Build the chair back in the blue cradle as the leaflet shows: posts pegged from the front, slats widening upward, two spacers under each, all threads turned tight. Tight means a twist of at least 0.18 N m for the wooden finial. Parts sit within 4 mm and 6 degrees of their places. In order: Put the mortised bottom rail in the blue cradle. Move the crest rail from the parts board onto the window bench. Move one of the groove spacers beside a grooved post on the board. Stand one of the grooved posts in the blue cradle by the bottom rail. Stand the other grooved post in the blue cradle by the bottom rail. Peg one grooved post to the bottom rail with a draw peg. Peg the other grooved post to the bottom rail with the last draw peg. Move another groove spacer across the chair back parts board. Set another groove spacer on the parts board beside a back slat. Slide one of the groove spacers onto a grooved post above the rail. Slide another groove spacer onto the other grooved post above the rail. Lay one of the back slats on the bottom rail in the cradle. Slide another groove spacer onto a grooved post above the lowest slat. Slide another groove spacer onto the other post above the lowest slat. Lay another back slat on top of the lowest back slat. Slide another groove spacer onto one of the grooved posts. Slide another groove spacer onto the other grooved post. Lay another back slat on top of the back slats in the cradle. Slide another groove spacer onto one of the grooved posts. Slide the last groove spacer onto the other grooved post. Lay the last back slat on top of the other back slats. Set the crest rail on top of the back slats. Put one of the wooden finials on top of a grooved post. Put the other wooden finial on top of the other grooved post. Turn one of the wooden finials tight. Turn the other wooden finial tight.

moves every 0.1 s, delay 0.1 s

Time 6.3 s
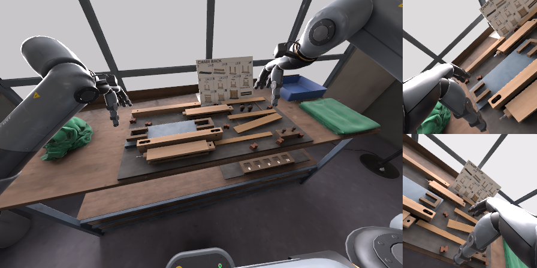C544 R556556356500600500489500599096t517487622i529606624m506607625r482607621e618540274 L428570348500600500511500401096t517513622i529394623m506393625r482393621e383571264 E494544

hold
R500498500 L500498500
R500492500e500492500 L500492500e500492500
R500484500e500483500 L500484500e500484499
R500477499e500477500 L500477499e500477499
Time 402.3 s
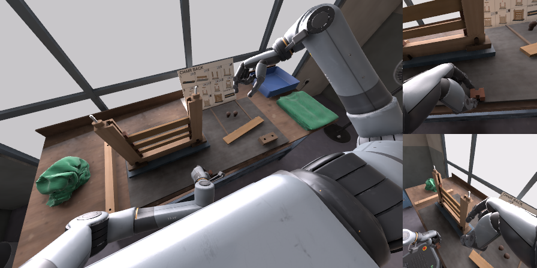C555 R537574345480589458420510560018t517522623i526570625m506544575r487540567e612570287 L506678308537591520567489426006t515470623i525439625m506456572r487460564e425612245 E476555

Lm500500497r500500497
Li498519492m500500497r500500497
hold
Lt506480494m500500497r500499497
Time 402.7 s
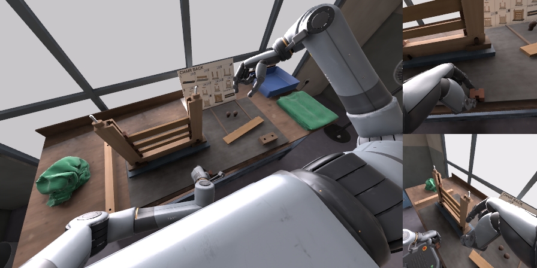C555 R537574346480589458420510560018t517522623i526570625m506544575r487540567e612570287 L506678308537591520567489426006t514470623i525439625m506456569r487460560e425612245 E476555

hold
hold
Lm500500497r500499498
hold
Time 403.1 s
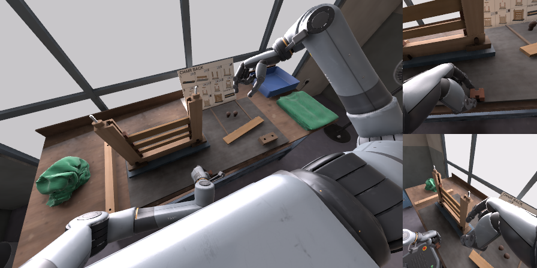C555 R537574346480589458420510560018t517522623i526570625m506544575r487540567e612570287 L506678308537591520567489426006t515470623i525439625m506456566r487459558e425612245 E476555

L500496500
L500491500
L499484500
L499479500
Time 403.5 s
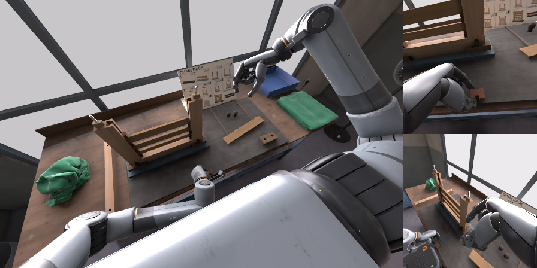C555 R537574346480589458420510560018t517522623i526570625m506544575r487540567e612570287 L506675308537591520567489426006t515470623i525439625m506456564r487458556e424612245 E476555

L500479500e495496504
L500483500
L499484502
L498481505501500501500
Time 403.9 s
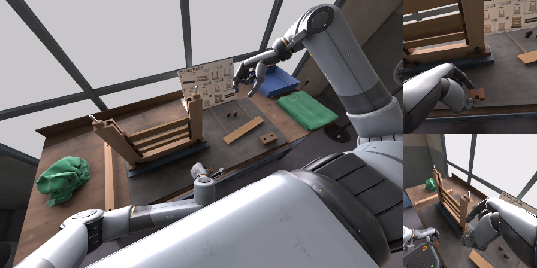C555 R537574346480589458420510560018t517522623i526570625m506544575r487540567e612570287 L506667308537591520567489426006t515470623i525439625m506456564r487458556e422611246 E476555

L496474509501501502500
L494464513501501503500t507480494m500499500r500499500e495491512
L493457516501501503500e495488516
L492454517501501503500e496488516
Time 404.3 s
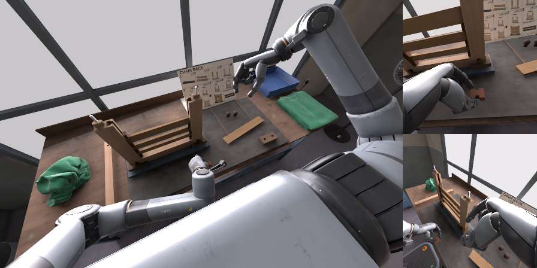C555 R537574346480589458420510560018t517522623i526570625m506544575r487540567e612570287 L504654312534592521566493425006t516470623i525439625m506456564r486457556e420609249 E476555

L492452517502500504500e498488516
L492452517502500504500e499488518
L492452517502501504500e500487518
L492452517501501504500e501486518
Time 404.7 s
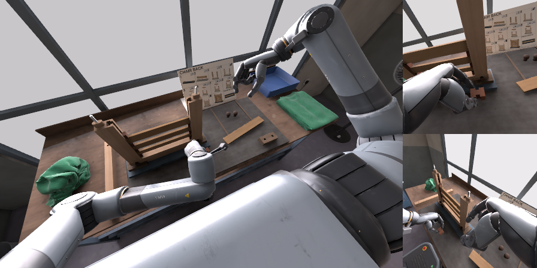C555 R537574346480589458420510560018t517522623i526570625m506544575r487540567e612570287 L500633320530593523566498425007t517470624i525439625m506455564r486457556e419603256 E476555

L492452518501501504500e502484519
L492453519502501504500e503483519
L491453519502501504500e503482519
L490453519502500504500e503481519
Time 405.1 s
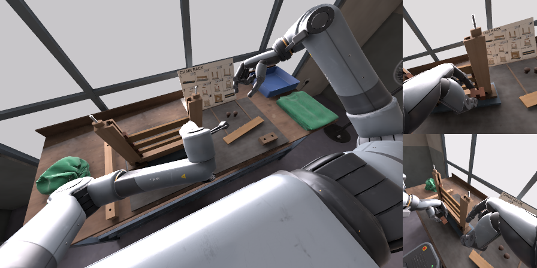C555 R537575346480589458420510560018t517522623i526570625m506544575r487540567e612570287 L496613327525594525564503424007t517470624i525439625m506455564r486457556e420597264 E476555

L490454521502500505500e503479520
L490456523502501505500e503477519
L488458525503501506500
L486461528503501506500
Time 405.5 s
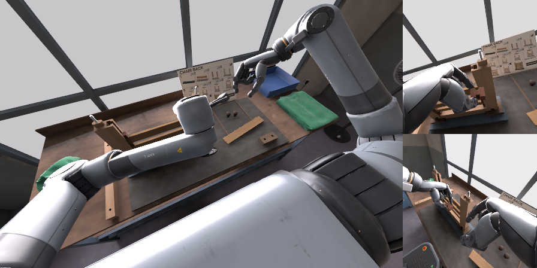C555 R537574346480589458420510560018t517522623i526570625m506544575r487540567e612570287 L491594337518595527563510423007t517470624i525439625m506455564r486457556e421588272 E476555

L485470531503501506500
L484482534504502507500
L485493531504502507500t503479493e494483506
L488501524503501505500e494489503
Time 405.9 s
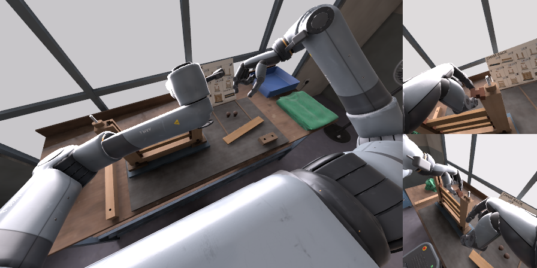C555 R537575346480589458420510560018t517522623i526570625m506544575r487540567e612570287 L485583351509595531560519422007t517470624i525439625m506455564r486457556e421578278 E476555

L493504513
L497503505501500501500
hold
hold
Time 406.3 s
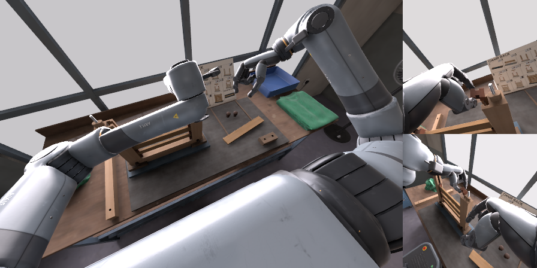C555 R537574346480589458420510560018t517522623i526570625m506544575r487540567e612570287 L482584356506594532559523422007t515470623i525439625m506455564r486457556e419575278 E476555

L501500499
L500504498502498497500
L500509498503496494500
L500510498502496495500
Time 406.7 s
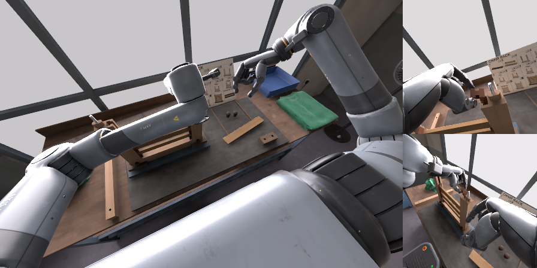C555 R537574346480589458420510560018t517522623i526570625m506544575r487540567e612570287 L482585355508594534561523424007t515470623i525439625m506455564r486457556e419576278 E476555

L501507499t506479493
L503504500
L505502501
L504501499498500497500
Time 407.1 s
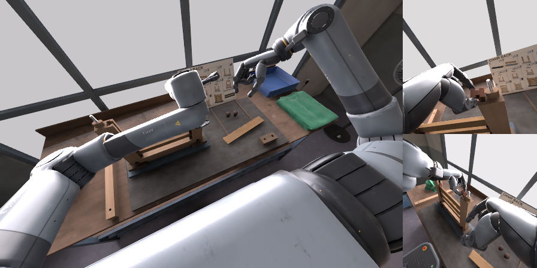C555 R537574346480589458420510560018t517522623i526570625m506544575r487540567e612570287 L483587355510593536564522426007t516470623i525439625m506455564r486457556e420579277 E476555

L502502497496500493500
L500502498496500492500
L498502500496500491500
L497503501496500491500
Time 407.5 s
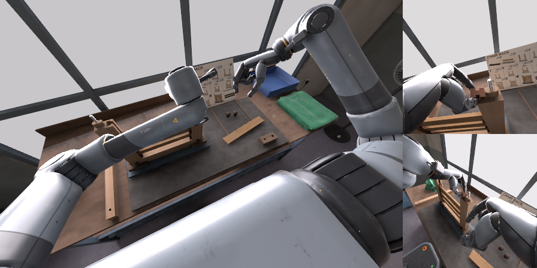C555 R537574346480589458420510560018t517522623i526570625m506544575r487540567e612570287 L484588355519593531565512425007t516470623i525439625m506455564r486457556e420581276 E476555

L497503502495500491500
L496503502493500489500e497504496
L496504502491500488500
L496505503493500492500
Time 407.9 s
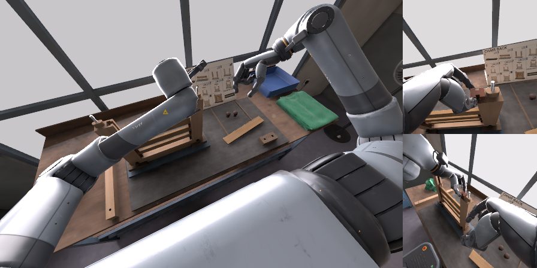C555 R537574346480589458420510560018t517522623i526570625m506544575r487540567e612570287 L483590355533592523566495425007t516470623i525439625m506455564r486457556e419584274 E476555

L498505502497500496500
L499505501
L499505500500500499500
L499507500501500498500
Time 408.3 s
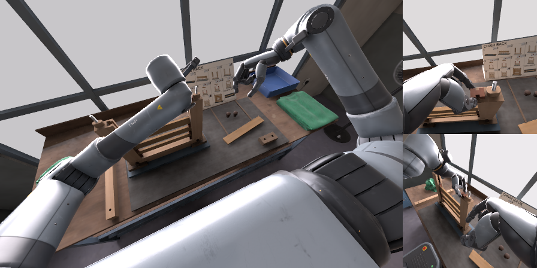C555 R537574346480589458420510560018t517522623i526570625m506544575r487540567e612570287 L482592356539590519565488425007t516470623i525439625m506455564r486457556e419585273 E476555

L499509500501500497500
L499507500501500498500
hold
hold
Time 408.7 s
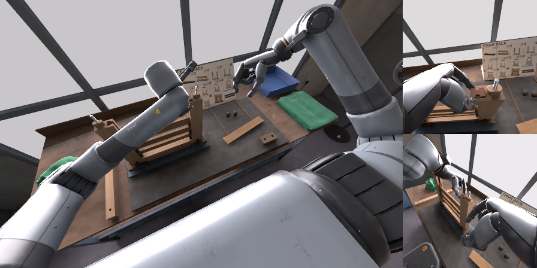C555 R537574346480589458420510560018t517522623i526570625m506544575r487540567e613570287 L482594356542589520565487425007t516470623i525439625m506455564r486457556e418588271 E476555

hold
L500508501
L500515501500500501500
L500524500501500502500
L501530500502500502500
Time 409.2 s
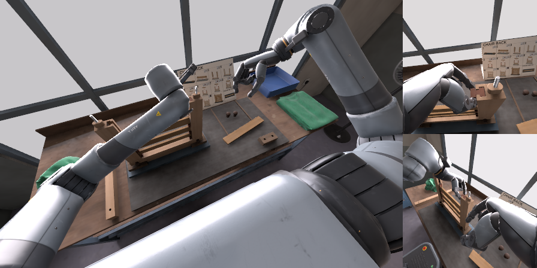C555 R537574346480589458420510560018t517522623i526570625m506544575r487540567e612570287 L482597356541589520565487425007t516470623i525439625m506455564r486457556e418589270 E476555

L501532500502500502500
L501528500e498507493
L500523501501500501500
L500517501
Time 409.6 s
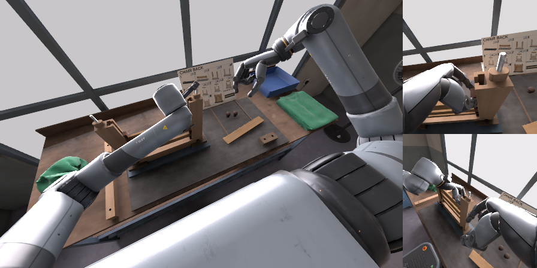C555 R537574346480589458420510560018t517522623i526570625m506544575r487540567e612570287 L482609356539590522565490424007t516470623i525439625m506455564r486457556e417593266 E476555

L500512501
L501508501
hold
hold
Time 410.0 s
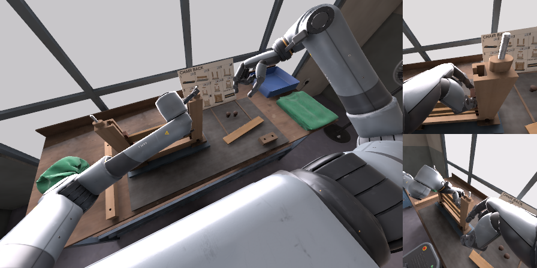C555 R537574346480589458420510560018t517522623i526570625m506544575r487540567e612570288 L482614356539590522565491424007t516470623i525439625m506455564r486457556e417594265 E476555

hold
Rt499499501i500502501m500500501
Rt499492501i501511502m500501511
Rt499480501i502520502m500513533
Rt500473499i503529499m500544546
Rt501475498i503526497m500558537
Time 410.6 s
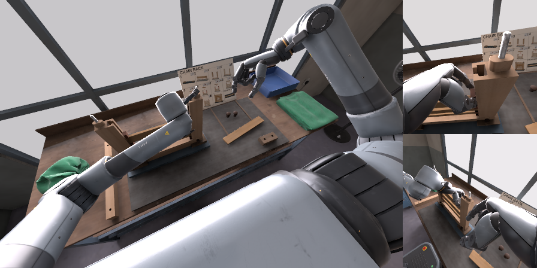C555 R537574346480589458420510560031t516515625i527580627m506545588r487540567e612570288 L482614356539589522565491424007t516470623i525439625m506455564r486457556e417594265 E476555

Rt501482497m500544517
Rm500524501
Rm500511499
hold
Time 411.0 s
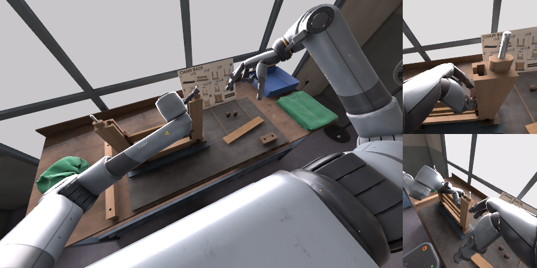C555 R537574346480589458420510560096t517489622i529604624m506600625r487540567e612570288 L482614356539589522565491424007t516470623i525439625m506455564r486457556e417594265 E476555

hold
hold
hold
R505509505502501499500t500509502i500498501m500497500 Lt505484495i499516494
R510519511503502497500t500514502i499493501m500491500 Lt502494498i500506498
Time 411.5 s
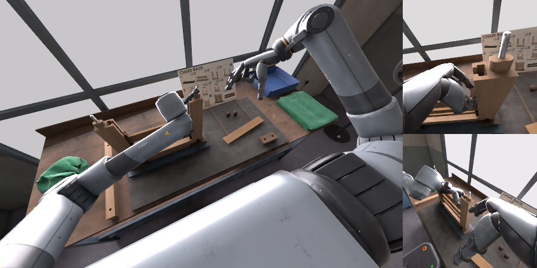C555 R537574346480589458420510560096t517487622i529604624m506607624r487540567e612570288 L482614356539589522565491424007t516470623i525439625m506455564r486457556e417594265 E476555

R515530517505503496500t500516501i499489500m500487500 Lt500501500i500499500
R519537521507505496500t500506500i499489500m500487500 Lt500501500i500499500
R522543522508506495500t500504500i499492500m500494501 Lt500502500i500498500
R522545523508505495500i500496500m500495500 L500500500t501502500i500498500
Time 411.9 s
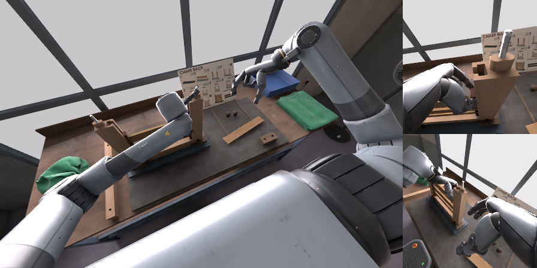C555 R543586352482592465424509564075t517503624i528593625m506594624r487540567e613574284 L482614356539590522565491424009t516471623i525437625m506455564r486457556e417594265 E476555

R522546523508505495500t500506500i500499500m500499500r500500499 L497496498t501505500i501495500m500500501r500500501
R521547522508505494500t499502500i500500499m500498500r500499500 L493492497t501508500i500494500m500501505r500501505
R520547521508505494500t500503500i500499500m500499500r500500499 L489488495m500500506r500503507
R519548520508505495500t500499500i500499500r500500501 L487485494t500503500m500500506r500502507
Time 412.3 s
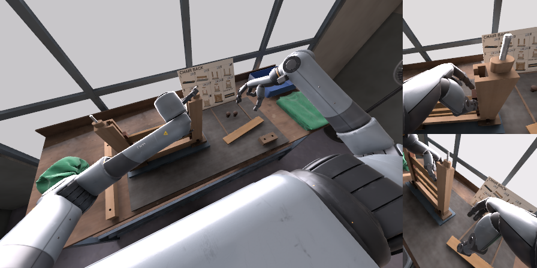C555 R552605362487596477429507570068t517506624i527590625m506591625r487540566e613578279 L480613355538590522565491424016t516476623i525432625m506455565r486457558e416594264 E476555

R518548519508505495500m500499500 L487486494t500499501m500500506r500501505
R518549519507505495500 L490490496m500501505r500500503
R517550518507505496500 L495495498t500499500r500500502
R516550518507504496500 Lm500500502
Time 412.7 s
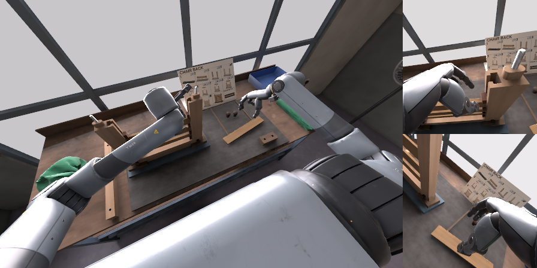C555 R561626371493599488435505576067t517505624i527589625m506590625r487540567e611583277 L476607353539590522565491424019t516478624i526430625m506456573r487460565e413593263 E476555

R515551517507504496500 L500500500
R514551516507504496500
R513550514506503496500
R512547513505503496500
